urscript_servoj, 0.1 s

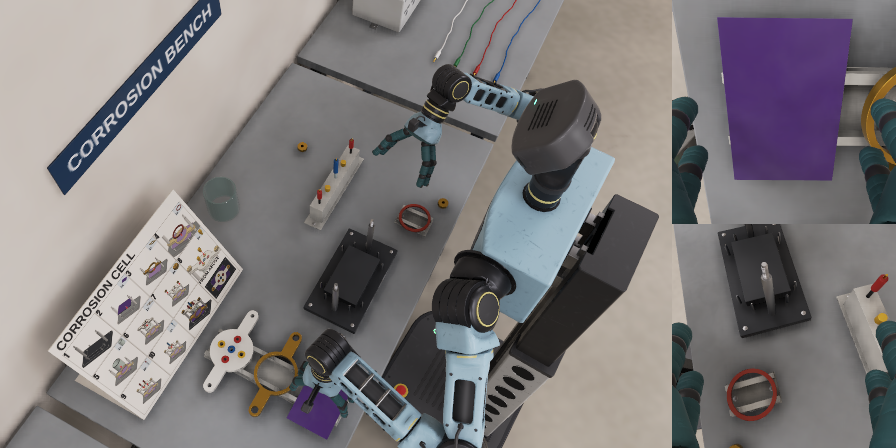R joints 16 44 -15 136 80 -87 65, 364 -94 1078, 11 66 -74, 99 -17 0, 112, tips 19 -66 131, 19 66 131, -19 66 131, -19 -66 131. L joints -44 41 34 135 -133 100 14, 251 421 920, -1 8 -100, 100 9 0, 109, tips 19 63 131, 19 -62 131, -19 -62 131, -19 62 131. Torso joints 780. Base. Camera 49 750 2329, 25 -43 -87, -84 -54 3
servoj([0.2794, 0.7713, -0.2587, 2.3771, 1.4032, -1.5150, 1.1370]) # right
rq_move(0) # right
set_thumb([0.019, -0.066, 0.131]) # right
set_index([0.019, 0.066, 0.131]) # right
set_middle([-0.019, 0.066, 0.131]) # right
set_ring([-0.019, -0.066, 0.131]) # right
servoj([-0.7737, 0.7098, 0.5946, 2.3480, -2.3193, 1.7454, 0.2368]) # left
rq_move(6) # left
set_thumb([0.019, 0.063, 0.131]) # left
set_index([0.019, -0.062, 0.131]) # left
set_middle([-0.019, -0.062, 0.131]) # left
set_ring([-0.019, 0.062, 0.131]) # left
set_torso([0.780])
set_base([0.000, 0.000, 0.0000])

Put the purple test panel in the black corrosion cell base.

servoj([-0.7792, 0.7052, 0.5514, 2.3164, -2.3531, 1.6961, 0.2308]) # left
set_thumb([0.019, 0.062, 0.131]) # left
set_base([0.000, 0.000, 0.0001])
